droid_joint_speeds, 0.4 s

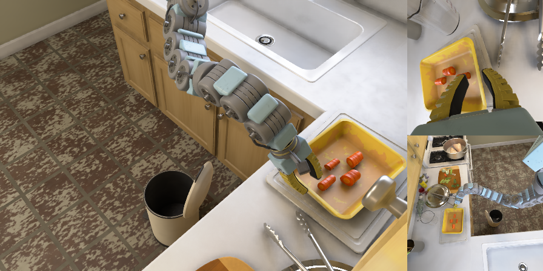R joints 6 13 17 20 53 -31 3, 782 -136 1013, 51 27 -82, -5 -94 -33, 33. Torso joints 439. Camera 946 -640 1778, -46 43 -78, 69 73 -1

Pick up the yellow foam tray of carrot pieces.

[-0.05, 0.00, -0.01, -0.03, -0.05, 0.03, -0.06, 0.65, 0.000]
